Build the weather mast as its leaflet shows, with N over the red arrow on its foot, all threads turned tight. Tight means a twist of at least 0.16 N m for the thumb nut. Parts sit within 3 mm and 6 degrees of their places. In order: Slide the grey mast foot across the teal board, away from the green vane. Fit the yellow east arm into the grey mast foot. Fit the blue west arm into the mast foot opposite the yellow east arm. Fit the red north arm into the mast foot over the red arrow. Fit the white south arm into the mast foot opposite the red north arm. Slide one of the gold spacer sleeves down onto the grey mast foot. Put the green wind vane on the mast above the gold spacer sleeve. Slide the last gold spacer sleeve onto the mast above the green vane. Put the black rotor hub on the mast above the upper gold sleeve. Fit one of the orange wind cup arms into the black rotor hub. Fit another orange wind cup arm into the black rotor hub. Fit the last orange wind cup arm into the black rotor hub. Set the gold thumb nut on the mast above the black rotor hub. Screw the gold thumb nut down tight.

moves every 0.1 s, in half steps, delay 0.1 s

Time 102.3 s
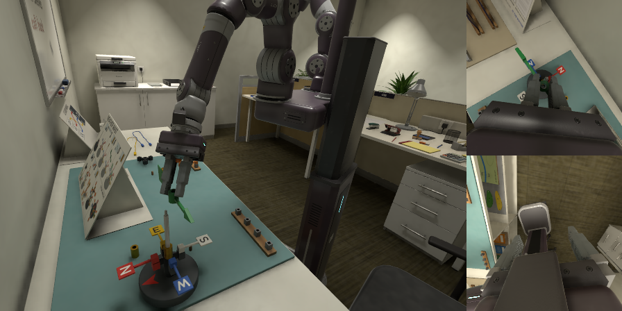C523 R550548563501600499564500577094e580432541 L474568356489579440402500519021e507465421

L494500491
L494500491
L497500492
L497500492
L497500492
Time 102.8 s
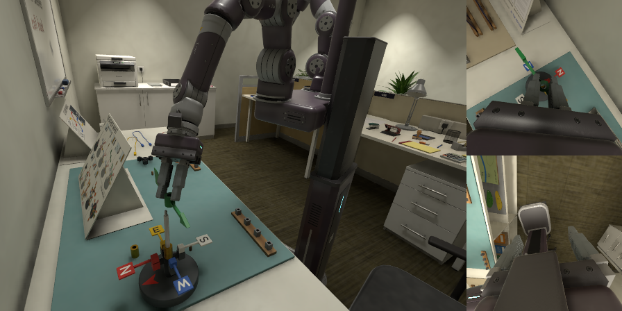C523 R550548563501600499564500577094e580432541 L472569354489579440402500519021e506466419

L495500493
L497502492
L497504494
L497506496
L500508498
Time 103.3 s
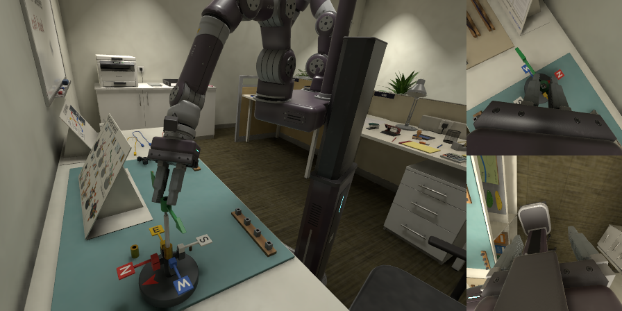C523 R550548563501600499564500577094e580432541 L471570352489579440402500519021e504468417

L502508502
L502508502
L502510502
L502510502
L500510502
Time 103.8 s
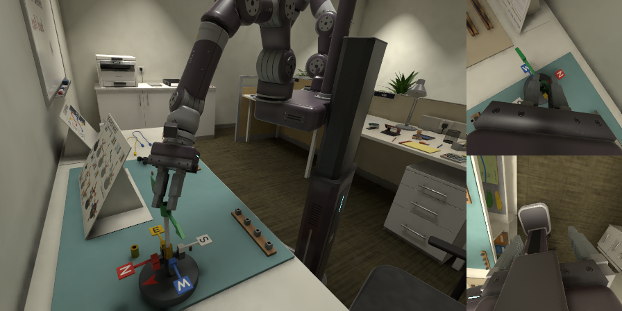C523 R550548563501600499564500577094e580432541 L471573351489579440402500519021e504470416

L500510502
L502510502
L502506502
hold
R502500502 L502498502
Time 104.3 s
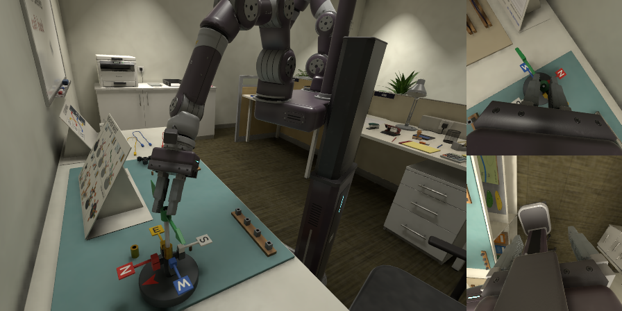C523 R550548563501600499564500577094e580432541 L471576351489579440402500519021e504473416

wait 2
L502518502502500500500
L502536502
L502546502
L502546502
L502546502
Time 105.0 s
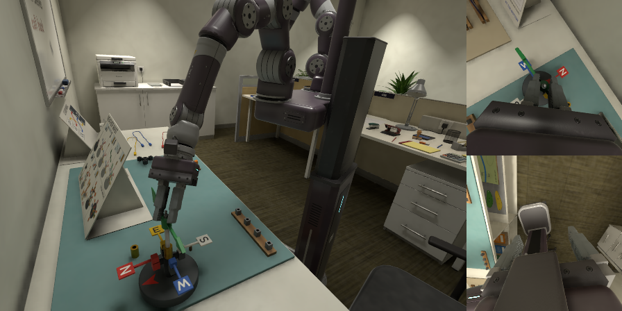C523 R550548563501600499564500577094e580432541 L471582351489580441402500519021e503478414

L502546502
L502542502
L502534502
L502518502
L502506502
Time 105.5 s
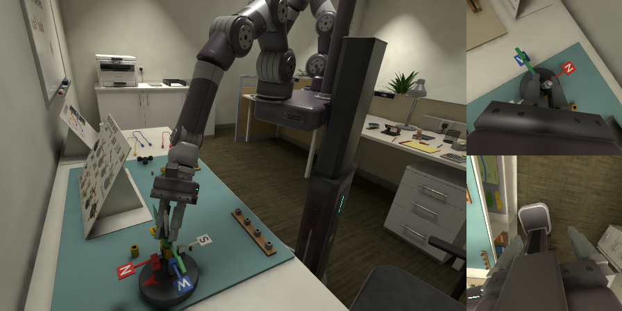C523 R550548563501600499564500577094e580432541 L471594351489580441402500519021e501489413

hold
hold
L502498502500500500514
hold
hold
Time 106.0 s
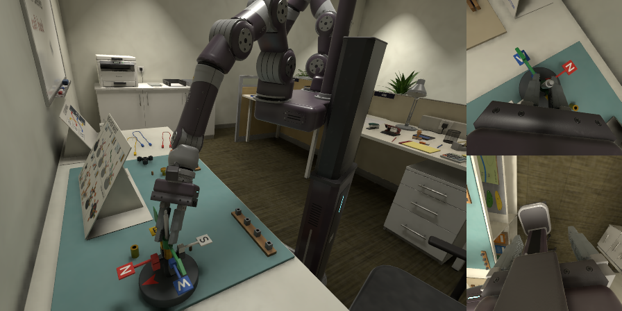C523 R550548563501600499564500577094e580432541 L471595351489580441402500519022e502490413

hold
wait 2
L504478511
L505456526502498500500
L502444534511490504500
L498446537522480510497
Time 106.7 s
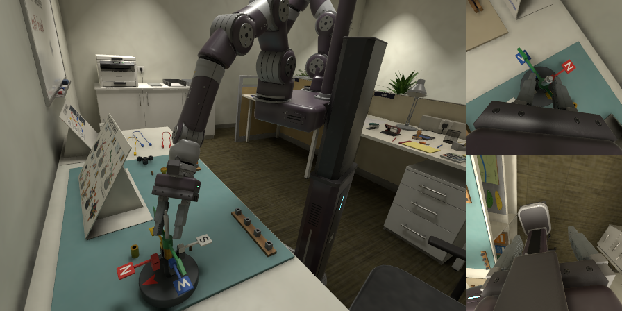C523 R550548563501600500564500577094e580432541 L471591354489580441402500518035e502486415

L495470527533468514500
Re502500500 L489494518541460515500e466454447
L486506511543456513500
L487508506538460508500
Re502500500 L491510508535462504500e477494451
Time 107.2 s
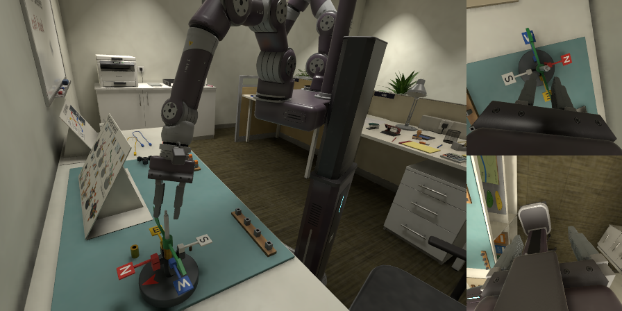C523 R550548563501600499564500577094e580432541 L469585360493593464402488488032e496471407

L491506508533462504500
L486504511535458504500
L486510513535458500500
L489520508524472500500
L494524503512486500500
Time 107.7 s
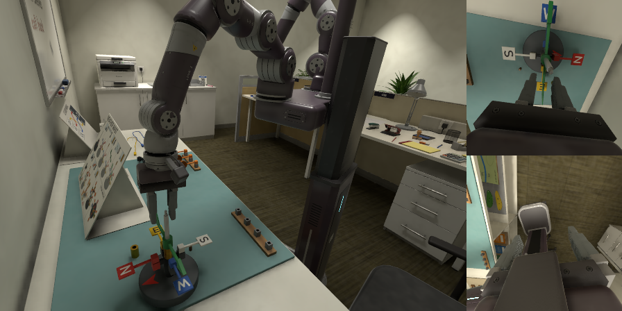C523 R550548563501600499564500577094e580432541 L466588362500600494413496450032e492475397

L498516502
hold
hold
hold
hold
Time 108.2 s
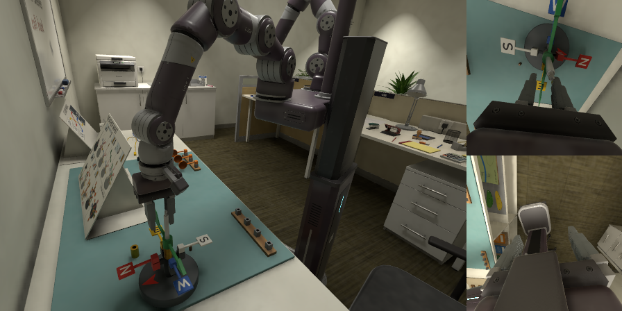C523 R550548563501600499564500577094e580432541 L466592362500600499417500445032e492479396

hold
hold
L502514502500500500496
L502530502500502500490
L500536502
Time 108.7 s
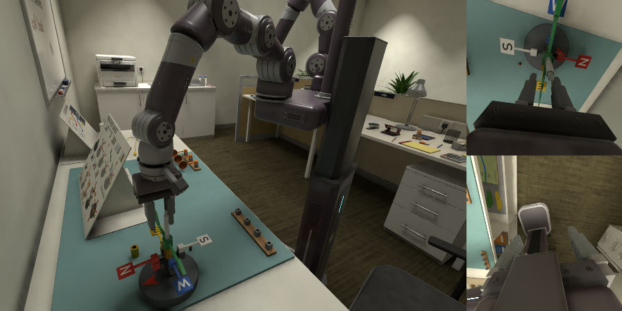C523 R550548563501600499564500577094e580432541 L466593362500600499417499445028e492480395

L500528502
L503514504
L503504504
hold
L500498500500500502487
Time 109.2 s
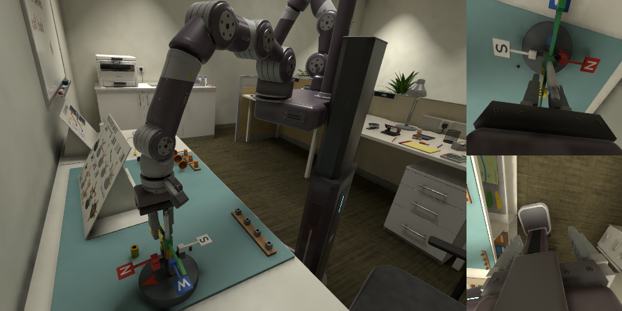C523 R550548563501600499564500577094e580432541 L466599363500600499416500446022e491485394

hold
hold
hold
hold
hold
L495498497500476500500
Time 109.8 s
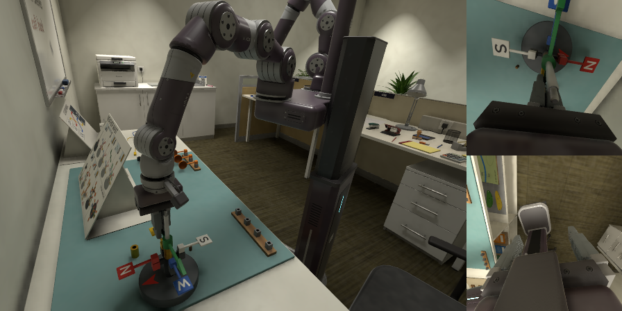C523 R550548563501600499564500577094e580432541 L465599362499600500416499446007e491485394

L490498490500452500500
L485498486500440500500
L485498482498434500500
L489498482500432500500
L490496479500432500500
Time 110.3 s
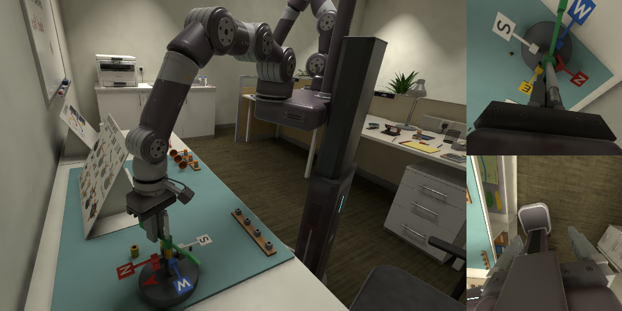C523 R550548563501600499564500577094e580432541 L462599359499600499450499413007e490488394

L494498479500430500500
L498498476498430500500
L500498476498432500500
L502498475500432500500
L506498477500432502500
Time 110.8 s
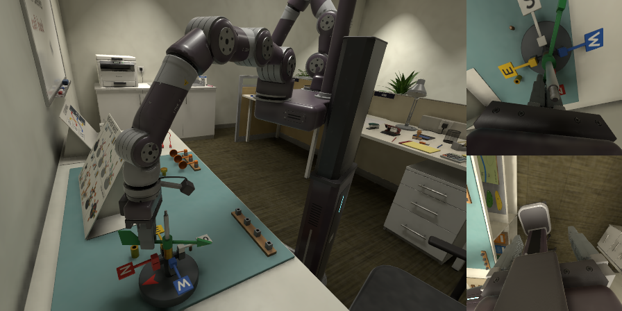C523 R550548563501600499564500577094e580432541 L461599352500600499511499401007e491492392

L510498478498430502500
L513498481500430500500
L515498481500430500500
L517498483500432500500
L520498484500432500500
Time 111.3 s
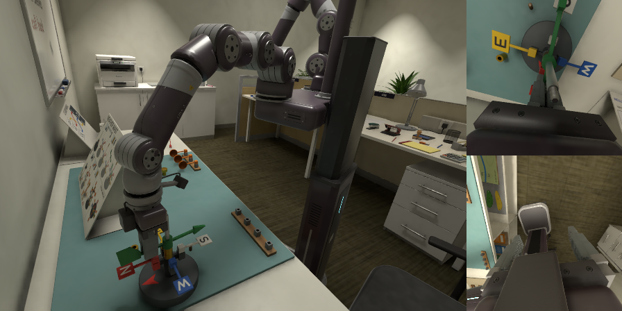C523 R550548563501600499564500577094e580432541 L464599346499600499568500427007e493495390

L522498488500430500500
L523498490498430500500
L523498494498432500500
L526498497500432500500
L526496499500432500500
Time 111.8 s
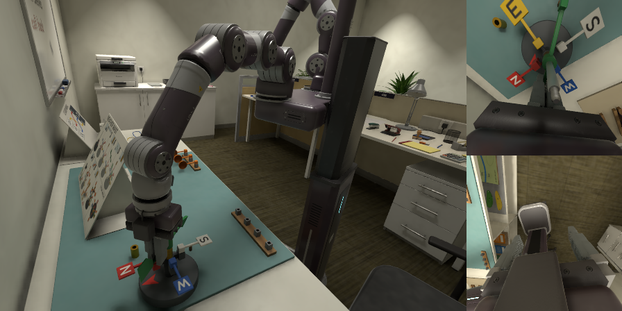C523 R550548563501600499564500577094e580432541 L469599343500600499598500482007e497495388

L525496502500430500500
L525498506500430500500
L524498508500434500500
L520498511500444500500
L516496507500458500500
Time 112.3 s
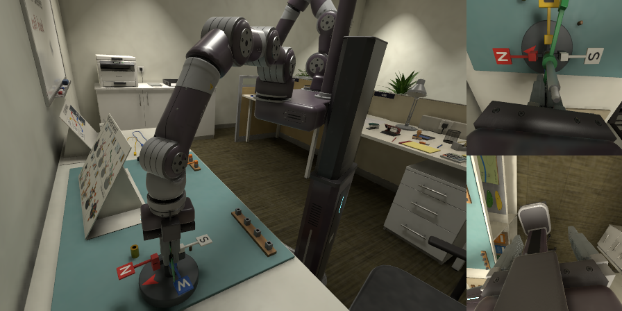C523 R550548563501600499564500577094e580432541 L476599344500600499590500543007e500492387

L509498505500478500500
L503498504500492500500
hold
L500498502
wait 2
L500498502500500500524
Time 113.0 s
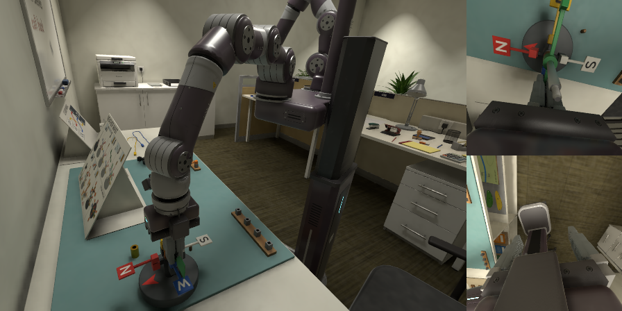C523 R550548563501600499564500577094e580432541 L477599345500600499583501555007e501491386

hold
hold
hold
L502498502
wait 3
L500472502
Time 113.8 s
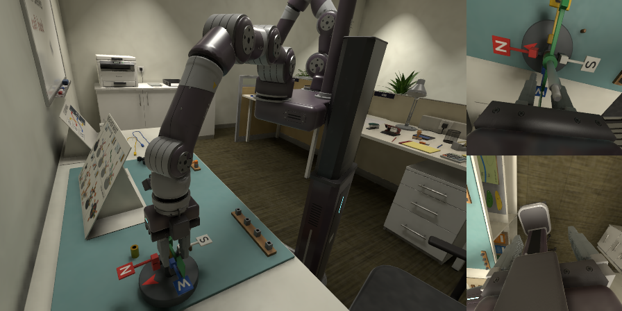C523 R550548563501600499564500577094e580432541 L477599345500600499583500555031e501491386

L500442502
L500416502
L501402504
L495392507498498500500
L488392512498494502503
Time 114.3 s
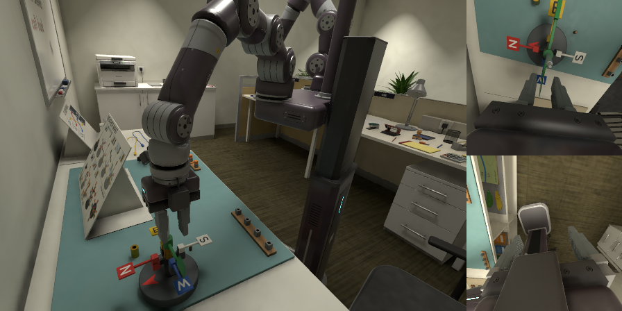C523 R550548563501600500564500577094e580432541 L477578345499600498583502556031e503474391

L469408532495486505500
L448434550491476508505
L428482563490468512500
L414528568492462514500
L412562564501460508500
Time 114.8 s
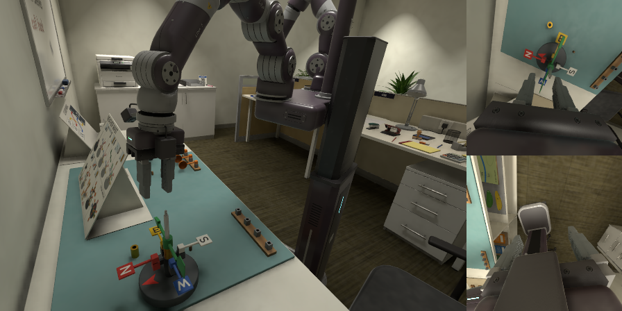C523 R550548563501600500564500577094e580432541 L464566356493599491570511570036e500461400

L418578555510460500504
L428588551513462496500
L437592548513466494500
L456596538509476494500
L472600525505484495500
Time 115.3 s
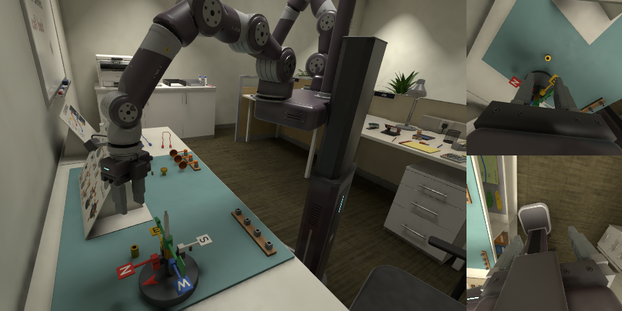C523 R550548563501600499564500577094e580432541 L445588370498600498543503590040e484479404

L486600515
L495592507502496500500
L500572502500498502500
L502548500
L502524500
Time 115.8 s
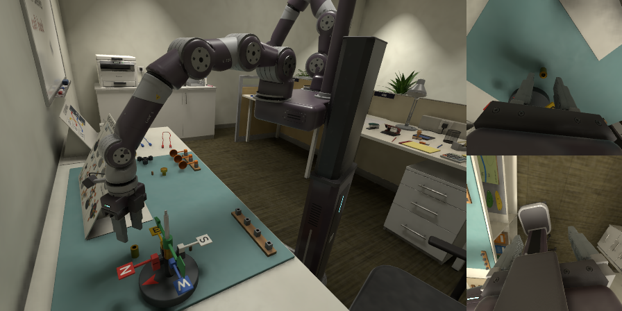C523 R550548563501600499564500577094e580432541 L442612372500600500538500593040e478504403

hold
L502500502
hold
hold
hold
L500514500
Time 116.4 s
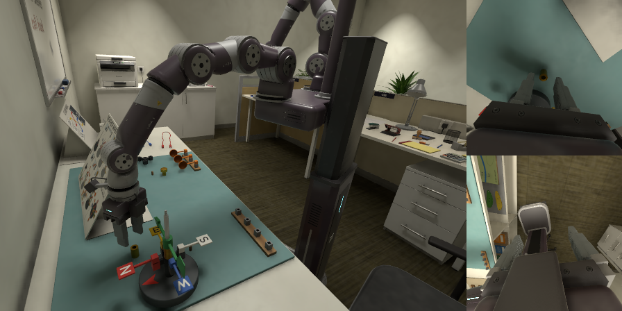C523 R550548563501600499564500577094e580432541 L442613372500600500538500593040e478505403

L500530502
L502536502498500500500
L502532502
L502528502
L502520500
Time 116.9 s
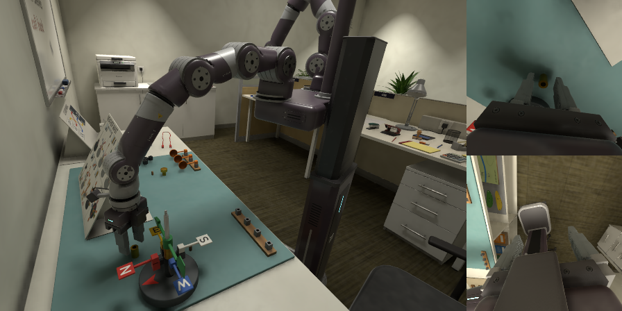C523 R550548563501600499564500577094e580432541 L442621372500600499538501593040e478512404

L502510500
hold
hold
L502498502500500500460
hold
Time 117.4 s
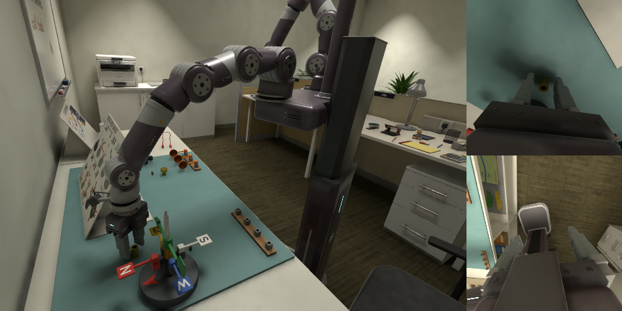C523 R550548563501600499564500577094e580432541 L442623372500600499538501593040e479516404

hold
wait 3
L500472500
L500446500
L504418499
L510404498500498500500
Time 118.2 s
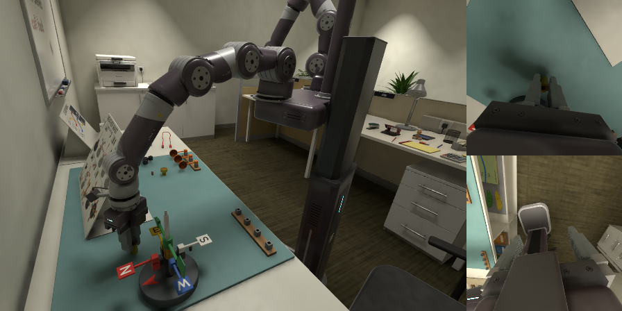C523 R550548563501600499564500577094e580432541 L441618372500600499538501593018e478510404

L516394489500496500500
L525390481500494502500
L536392473498490502500
L547394465498486502500
L556396462498482500500
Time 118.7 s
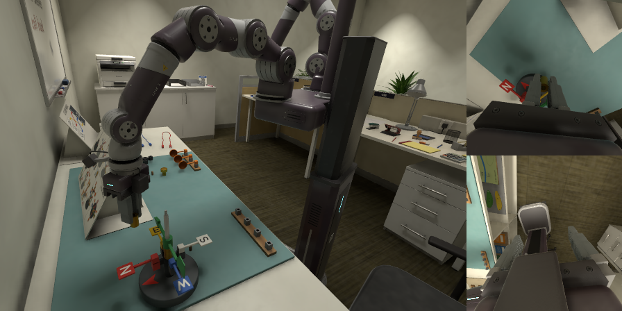C523 R550548563501600499564500577094e580432541 L446592368498600498533503594018e483484402

L562398459498482500500
L568402462500482500500
L573412465502482500500
L575444466503482495500
L569480467505486493500
